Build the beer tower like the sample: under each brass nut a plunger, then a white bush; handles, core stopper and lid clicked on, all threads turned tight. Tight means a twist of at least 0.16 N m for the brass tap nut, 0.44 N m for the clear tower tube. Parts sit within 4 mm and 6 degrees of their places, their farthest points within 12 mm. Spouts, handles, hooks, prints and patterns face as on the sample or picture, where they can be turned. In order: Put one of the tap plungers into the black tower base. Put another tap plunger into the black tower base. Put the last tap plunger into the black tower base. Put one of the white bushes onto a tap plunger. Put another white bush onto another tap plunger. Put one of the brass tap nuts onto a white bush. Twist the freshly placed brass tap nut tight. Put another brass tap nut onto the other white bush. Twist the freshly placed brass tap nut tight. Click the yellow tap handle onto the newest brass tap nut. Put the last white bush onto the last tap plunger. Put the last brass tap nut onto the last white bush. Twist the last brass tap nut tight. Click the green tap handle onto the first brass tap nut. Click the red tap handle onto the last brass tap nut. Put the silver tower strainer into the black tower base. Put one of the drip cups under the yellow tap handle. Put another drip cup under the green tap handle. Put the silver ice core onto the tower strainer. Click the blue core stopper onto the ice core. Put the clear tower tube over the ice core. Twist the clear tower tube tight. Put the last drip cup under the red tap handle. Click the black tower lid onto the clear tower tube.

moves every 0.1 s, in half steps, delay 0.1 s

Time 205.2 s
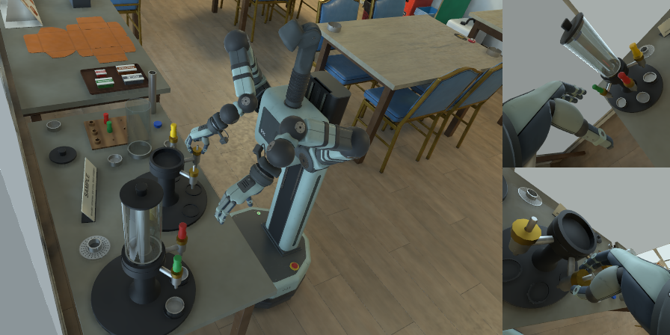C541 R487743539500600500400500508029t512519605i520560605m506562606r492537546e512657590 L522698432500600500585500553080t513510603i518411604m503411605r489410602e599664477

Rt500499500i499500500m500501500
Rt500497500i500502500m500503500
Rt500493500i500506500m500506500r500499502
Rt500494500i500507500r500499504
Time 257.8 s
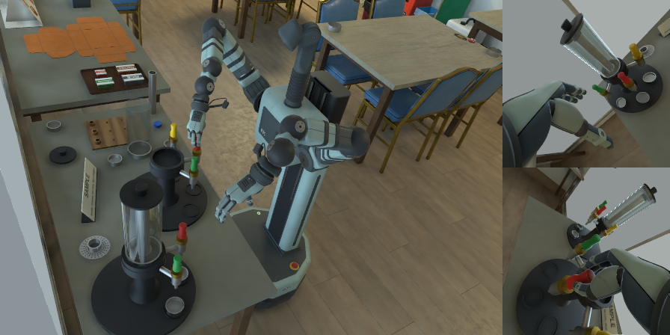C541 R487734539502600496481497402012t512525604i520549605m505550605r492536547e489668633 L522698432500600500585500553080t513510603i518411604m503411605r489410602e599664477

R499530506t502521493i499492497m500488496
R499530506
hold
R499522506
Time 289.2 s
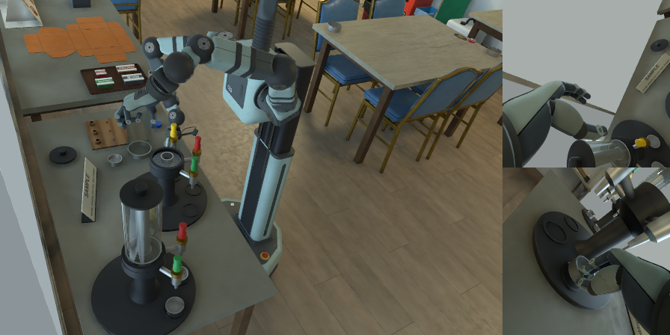C541 R464788561499598481498481402000t512534604i518544605m504544605r492536547e431698636 L454661461500600500599500513055t513495604i520427605m506427606r492466555e540626491

hold
R500500504
hold
hold
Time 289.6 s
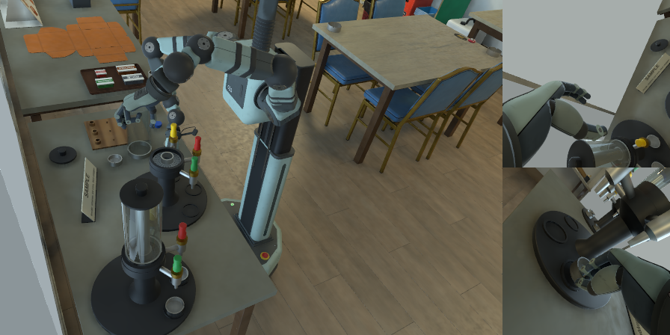C541 R464788562499598481498481402000t512533604i518544605m503543605r492536547e431698637 L454661461500600500599500513055t513495604i520427605m506427606r492466555e540626491

hold
R506504501498500498500
R510508499497500494500
R510510501
R506508501498500498500
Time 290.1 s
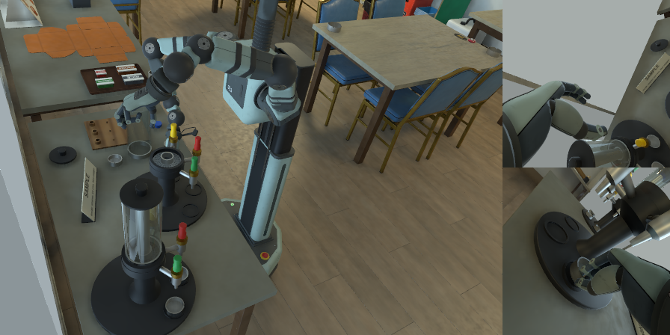C541 R465789561502598480498480402000t512533604i518544605m503543605r492536547e432700637 L454661461500600500599500513055t513495604i520427605m506427606r492466555e540626491

R502508502
R500508502
R502508502
R502506500
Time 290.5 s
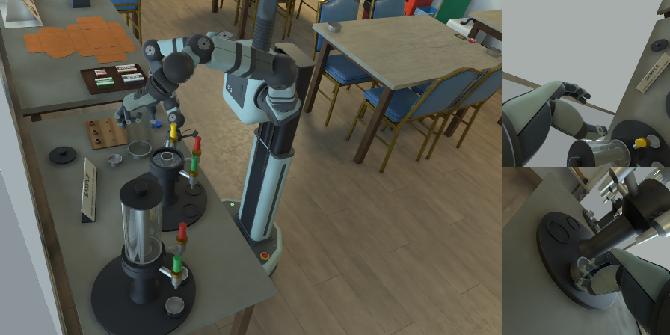C541 R465791562502598479498479402000t512533604i518544605m503543605r492536547e432702636 L454661461500600500599500513055t513495604i520427605m506427606r492466555e540626491

hold
R500500500
Rt502519492m502491496
hold
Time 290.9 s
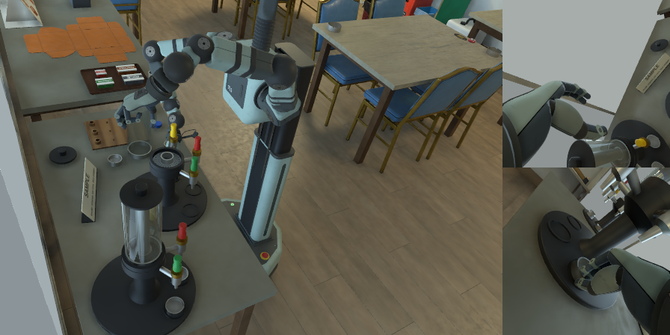C541 R465792562502598479498479402000t512533604i518544605m503543605r492536547e432702636 L454661461500600500599500513055t513495604i520427605m506427606r492466555e540626491

Rt501515494i500492496m501493496
Rt500505498i500497499m498497498
Rt499500500i499500500m497500499
Rt499499500i499501500m498500500
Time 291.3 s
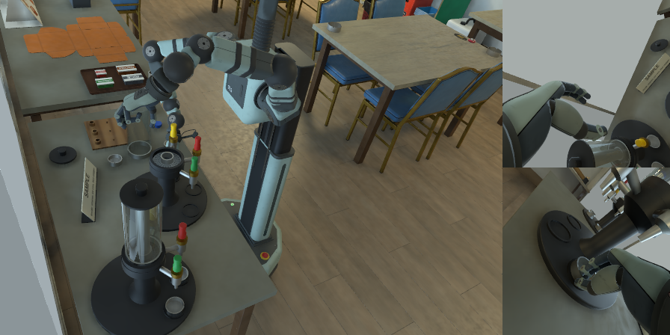C541 R465792561502598479498479402000t513533604i519545605m505544605r492536547e432702636 L454661461500600500599500513055t513495604i520427605m506427606r492466555e540626491

Rt500499500m498501500
Rt500499500i500501500
Rt500497500i500503500m499503499
Rt500493500i500507500m499508499r500499502
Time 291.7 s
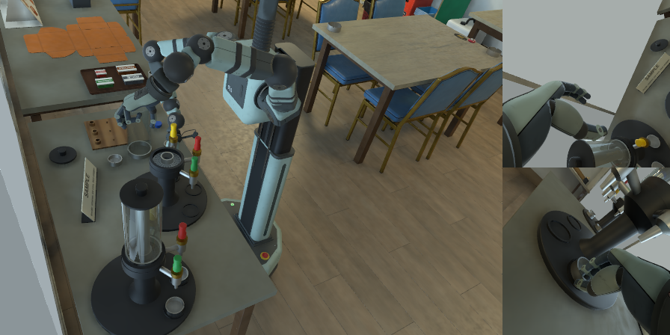C541 R465792561502598479498479402002t512532604i518547605m503546606r492536547e432702636 L454661461500600500599500513055t513495604i520427605m506427606r492466555e540626491

R502500502t500491500i501507500m501509499r500499504
Rt501494500m502506500r500499504
Rt501498500i502502500m502502501r500499505
Rm502500501r500499504
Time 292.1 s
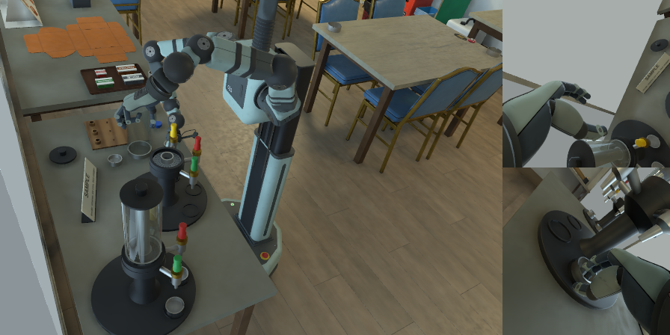C541 R465792562502598479498479402017t512524604i519554605m504554605r492535551e432702636 L454661461500600500599500513055t513495604i520427605m506427606r492466555e540626491

Rt500501500r500499504
hold
hold
hold
R502496500e501502506
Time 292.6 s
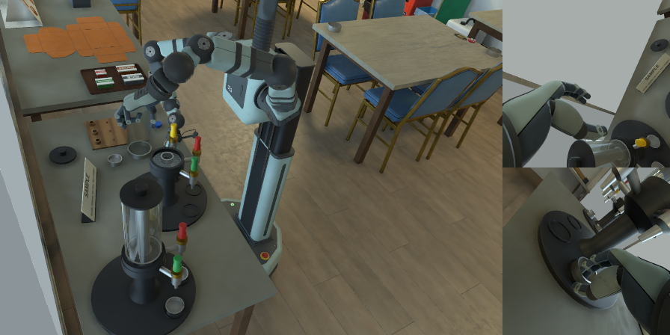C541 R465792562502598479498479402016t513525604i520554605m505554605r492534555e432702636 L454661461500600500599500513055t513495604i520427605m506427606r492466555e540626491

R502484500
R501474506t500499500i500501500m500501500
R500474524
R498482548
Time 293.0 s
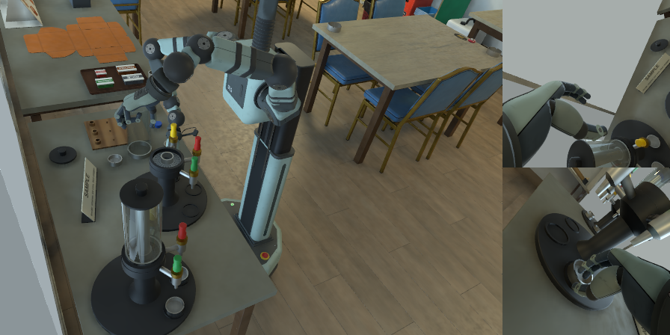C541 R465788563502598479498479402018t513524604i520554605m505554605r492534555e432699639 L454661461500600500599500513055t513495604i520427605m506427606r492466555e540626490

R486486577500502500500m500501500
R476486600502506502500
R465484609502508502500 L502498504
R461484611504510502500e543456614
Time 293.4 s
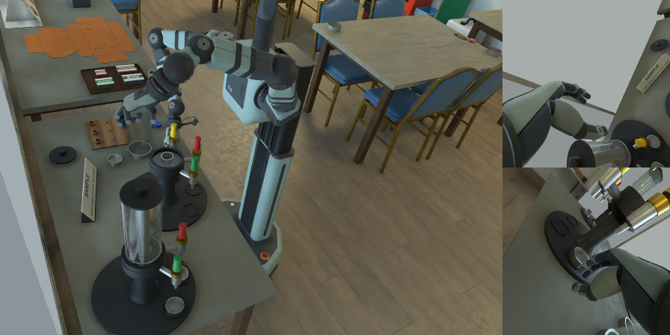C541 R460785582501598480495480402018t513524604i520555605m505555605r492534555e436693658 L454661462500600500599500513055t513495604i520427605m506427606r492466555e540626490

R463488609504512502500e557462613
R473492610506514502500e571472608
R490500599506514502500e576482597
R505506585506512501500e578496581
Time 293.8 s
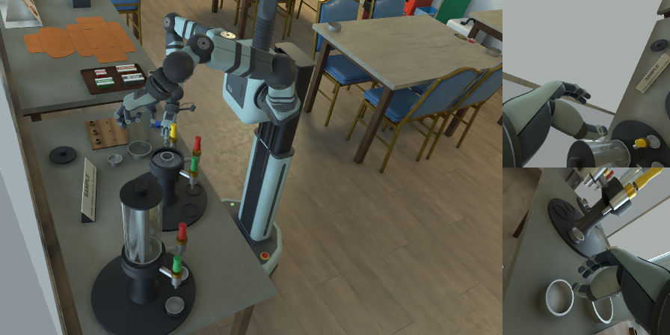C541 R455783604498599483485483403019t513524604i520555605m505555605r492534555e450687681 L454661462500600500599500513055t513495604i520427605m506427606r492466555e540626491

R510514553504508500500e545504542
R508518525
R503512506502502500500
R500504498
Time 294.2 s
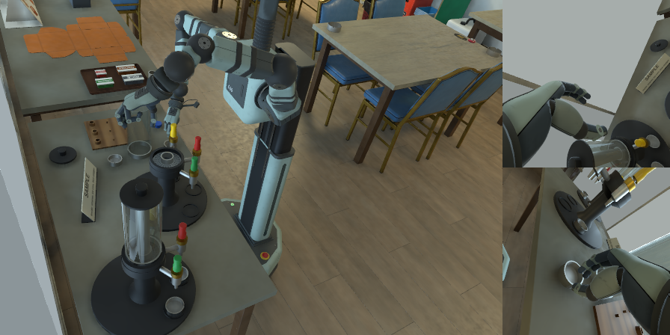C541 R456786611497599485482485403019t513524604i520555605m505555605r492534555e455688686 L454661462500600500599500513055t513495604i520427605m506427606r492466555e540626491

hold
hold
hold
hold
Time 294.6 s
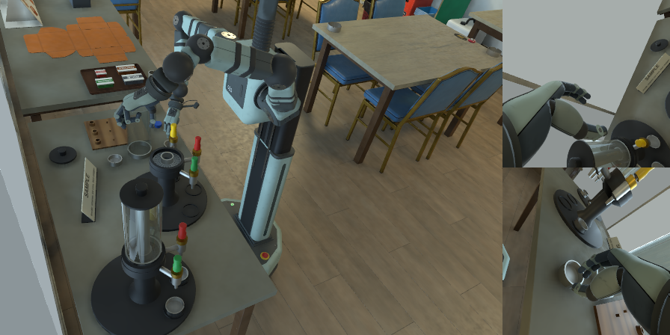C541 R456786611497599485482485403019t513524604i520555605m505555605r492534555e455688685 L454661462500600500599500513055t513495604i520427605m506427606r492466555e540626491

hold
R502498498
hold
hold
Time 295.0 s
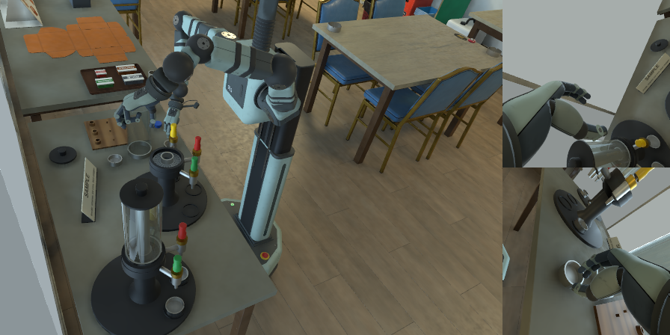C541 R456786611497599485481485403019t513524604i520555605m505555605r492534555e455688685 L454661462500600500599500513055t513495604i520427605m506427606r492466555e540626491

hold
R506514501
R508530501
R508538499498500500500
R504534498t500501501i500498500m500498500
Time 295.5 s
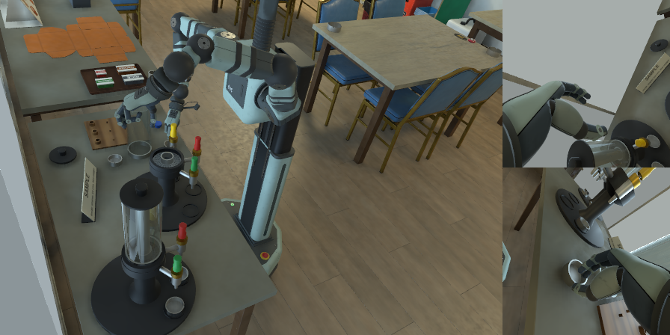C541 R457790611497599485481485403019t513524604i520555605m505555605r492534555e450691680 L454661462500600500599500513055t513495604i520427605m506427606r492466555e540626491

R502520498t500504501i500495500m500494500
R502508500t500504500i500495500
Rt500506500i500495500m500494500
Rt500506500i500495500m500494500
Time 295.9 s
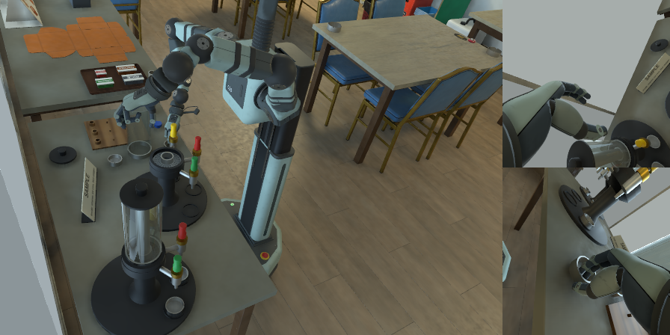C541 R457794611497599485481484403011t513527605i520550605m505550606r492534555e448693677 L454661462500600500599500513055t513495604i520427605m506427606r492466555e540626491

Rt500505500i500495500m500494500
Rt500506500i500494500m500494500
Rt500506500i500495500
R502496500t500507498i499497499m500497498
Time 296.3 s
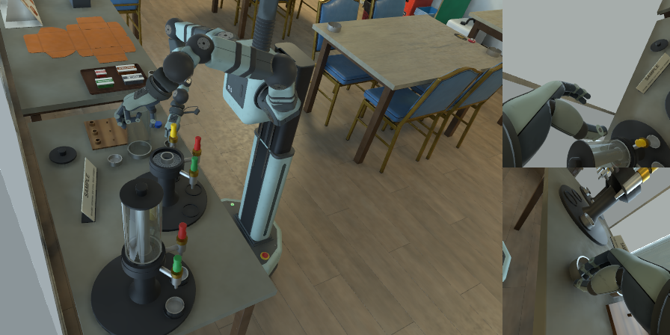C541 R457794611497599484481484403001t513531605i520546606m506545606r492534555e448693677 L454661462500600500599500513055t513495604i520427605m506427606r492466555e540626491

R502488502t501515494i498494497m499494496r500500498
R500476502t502522489i497490494m499490493
R491470509500508500500t503522489i498493495r500500497
R481468516500514500500t504524489i498490495m498487493
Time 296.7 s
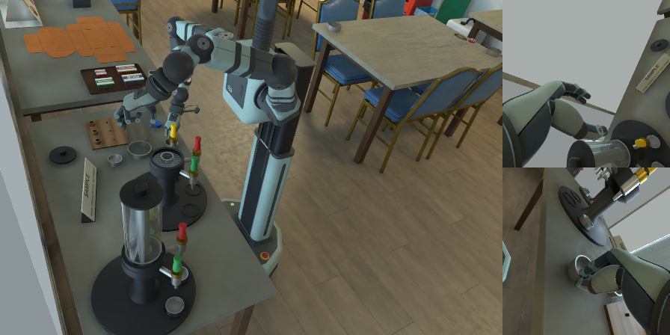C541 R457791611497599484481484403000t512533604i520543606m507544605r492534554e451690681 L454661462500600500599500513055t513495604i520427605m506427606r492466555e540626491

R464466527500518502500t503522491r500500498e580486571
R451462532500520502500m496486493r500500498e621506586
R451466534498516500500r500500498e611516565
R457476529500510500500e565510534
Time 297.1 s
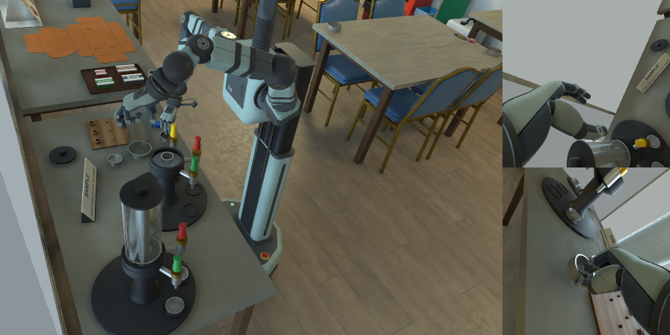C541 R448784617494599485468484407000t512534605i521543605m507545606r492534551e471690696 L454661462500600500599500513055t513495604i520427605m506427606r492466555e540626491

R472488518t504523489i496491496r500500498e527504512
R488496505e506502502
R498498500
Rt505523490r500501498
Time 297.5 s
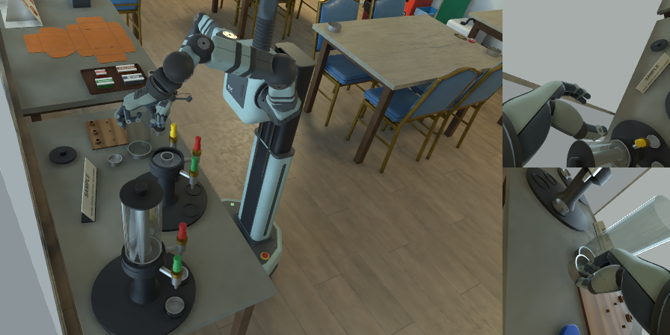C541 R443782620494599485466484407000t512534605i520543605m507544606r492534549e475691697 L453661462500600500599500513055t513495604i520427605m506427606r492466555e540626491

hold
hold
hold
R502498498m497486492r499501499
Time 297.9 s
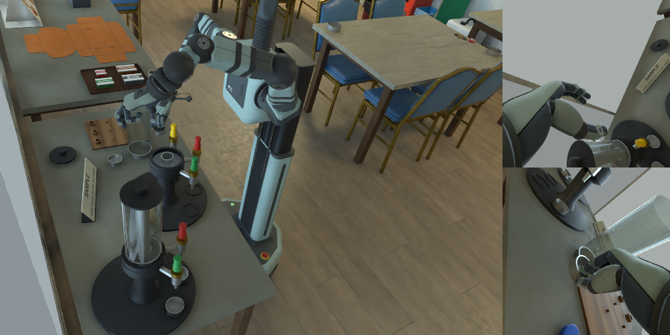C541 R444782620494599485466484407000t513534605i520543605m507544606r492535547e475691698 L454661462500600500599500513055t513495604i520427605m506427606r492466555e540626491

hold
R502498498
hold
hold
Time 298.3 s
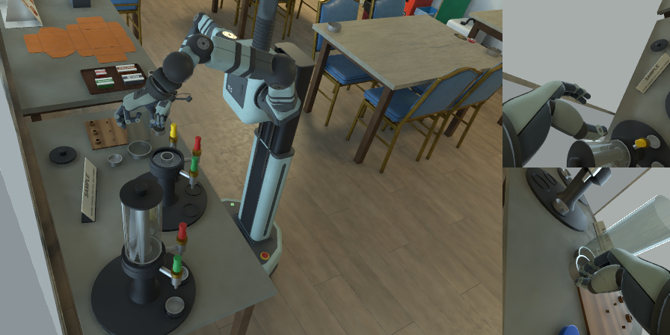C541 R444782620494599485466484407000t513534605i520543605m507544606r491536547e475691697 L454661462500600500599500513055t513495604i520427605m506427606r492466555e540626491

B499501500
B497507500
B493517500
B488529500
B483539500
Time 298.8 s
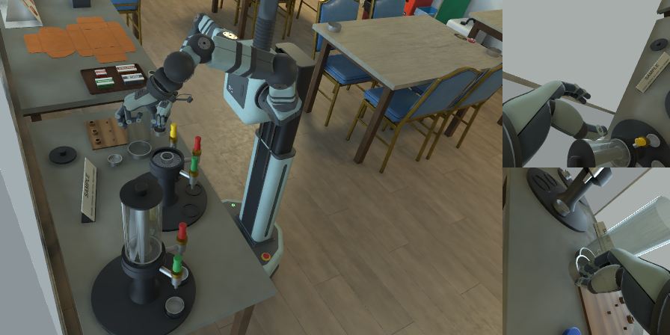C541 R447783617494599485466484408000t513534605i520543605m507544606r491536547e480691693 L456661460501600500599499513055t513495604i520427605m506427606r492466555e546626486

B479548500
B477555500
B475560500
Rm497485491 B474562500
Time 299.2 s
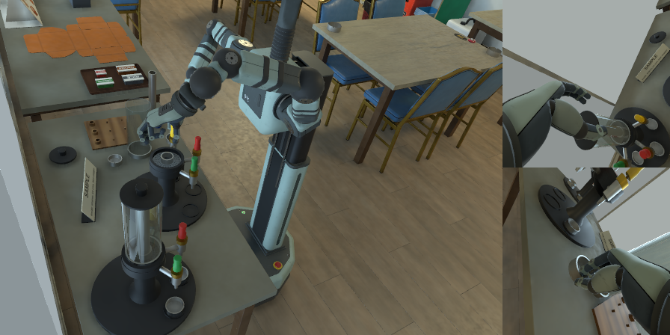C541 R465782603494599485466484407000t513534605i520543605m507544606r491536547e499691679 L476661445500600500599500513055t513495604i520427605m506427606r492466555e565626471

B473562500
B474560500
B476557500
B478552500
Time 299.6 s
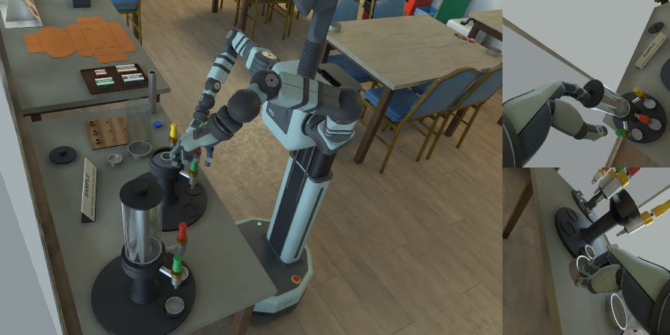C541 R488782586494599485466484407000t513534605i520544605m506544606r491536547e521691662 L498661427500600500599500513055t513495604i520427605m506427606r492466555e586626455

B481544500
B485535500
B490524500
B494513500
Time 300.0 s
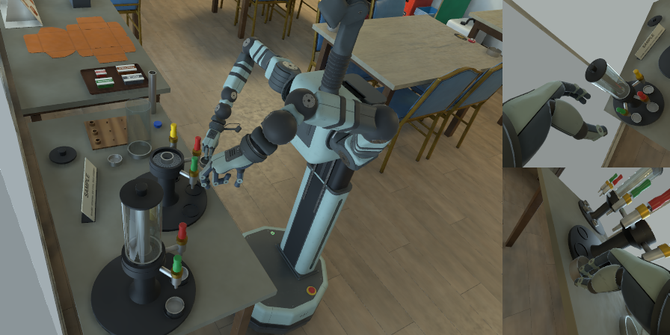C541 R503782573494599485466484407000t513534605i520544605m506544606r491536547e534691651 L513661415500600500599500513055t513495604i520427605m506427606r492466555e599626444

hold
hold
R500500502498500500500
Ri498491497m498486492
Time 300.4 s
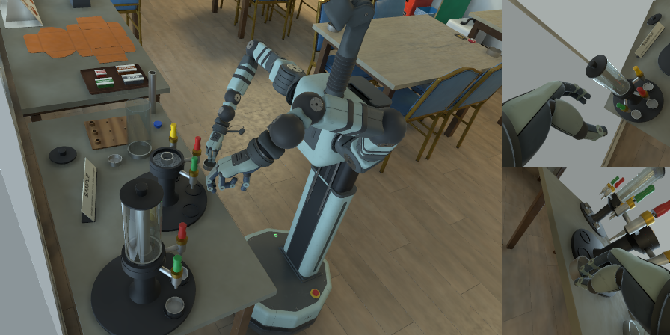C541 R504782573494599485466484407000t513534605i520544605m506544606r491536547e535691651 L514661415500600500599500513055t513495604i520427605m506427606r492466555e600626444

hold
hold
R504498500i498489496
hold
